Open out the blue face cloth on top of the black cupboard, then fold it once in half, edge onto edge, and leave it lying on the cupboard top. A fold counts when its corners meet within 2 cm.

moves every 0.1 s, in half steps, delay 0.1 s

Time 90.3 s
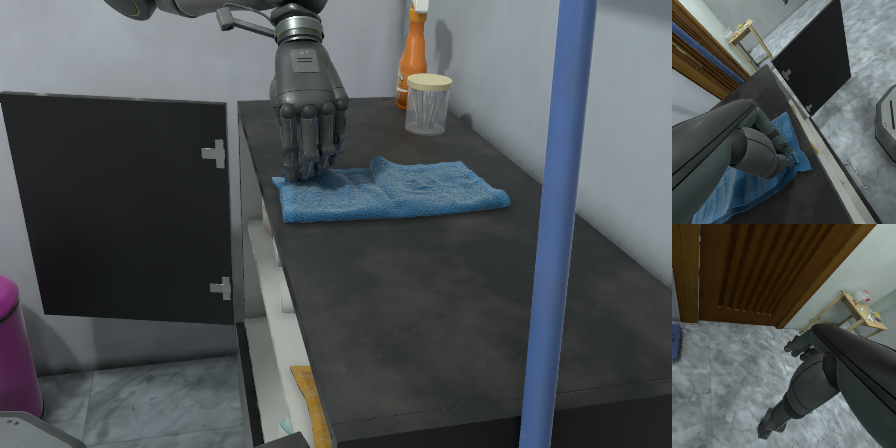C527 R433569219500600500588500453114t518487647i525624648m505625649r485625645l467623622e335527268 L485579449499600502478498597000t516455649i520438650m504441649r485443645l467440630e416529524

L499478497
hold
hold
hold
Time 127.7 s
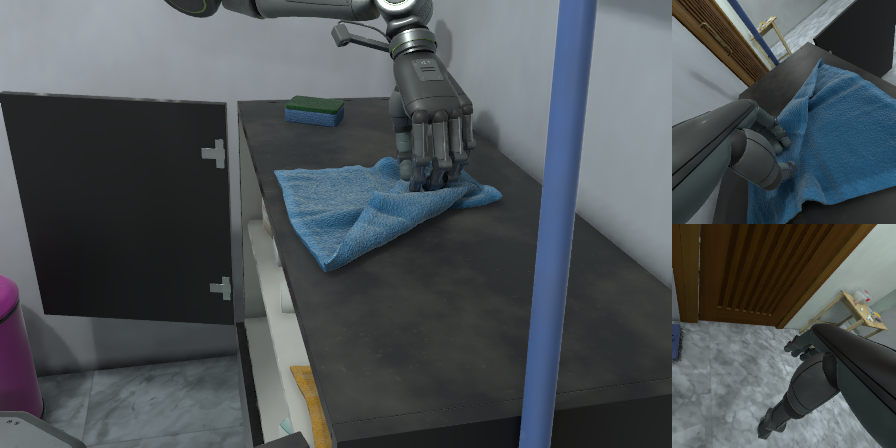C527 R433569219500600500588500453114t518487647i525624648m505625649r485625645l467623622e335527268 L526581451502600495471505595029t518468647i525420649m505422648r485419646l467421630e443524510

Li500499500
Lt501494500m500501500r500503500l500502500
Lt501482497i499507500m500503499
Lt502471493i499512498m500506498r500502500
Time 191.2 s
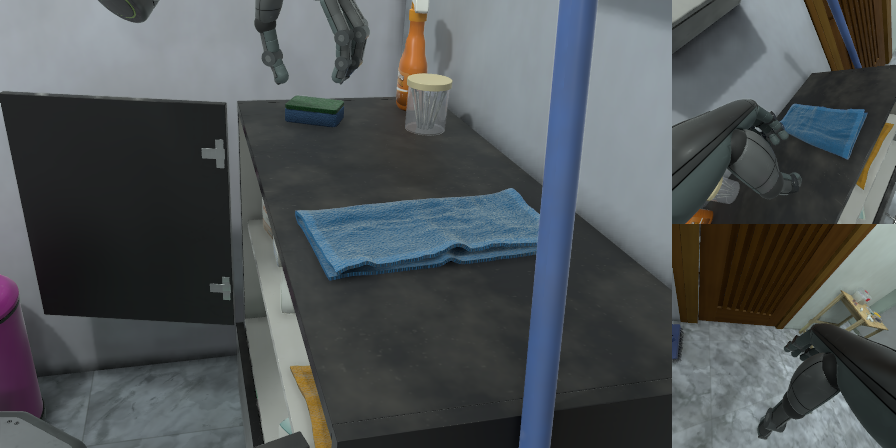C527 R433569219500600500588500453114t518487647i525624648m505625649r485625645l467623622e335527268 L490545447514599495405514529060t518483648i525406649m505405649r485405645l467402630e415530523

L499498502
hold
hold
hold
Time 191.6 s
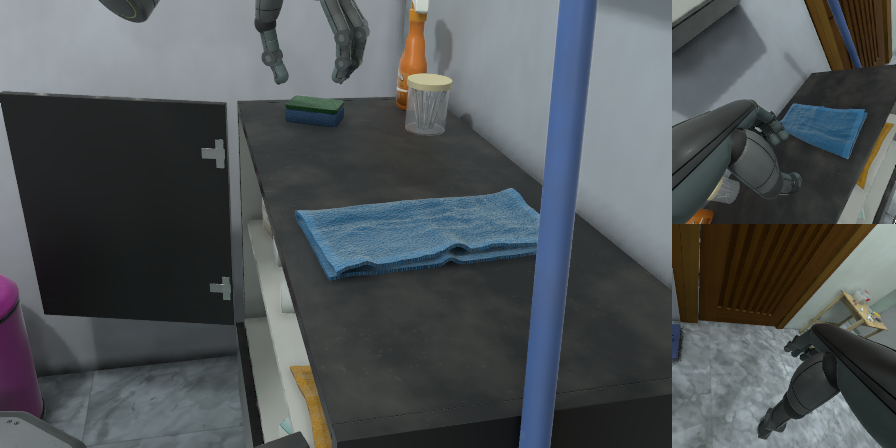C527 R433569219500600500588500453114t518487647i525624648m505625649r485625645l467623622e335527268 L490545447513599496405514529060t518483648i525406649m505405649r485405645l467402630e415530523

hold
hold
hold
hold
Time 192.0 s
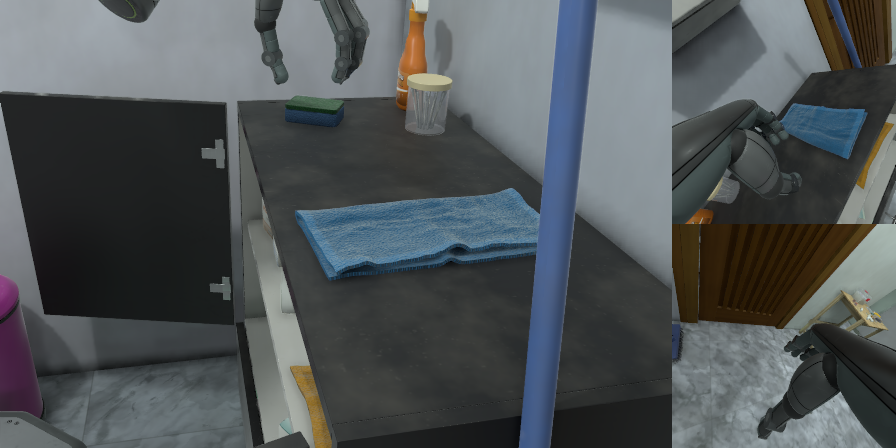C527 R433569219500600500588500453114t518487647i525624648m505625649r485625645l467623622e335527268 L490545447513599496405514529060t518483648i525406649m505405649r485405645l467402630e415530523

done
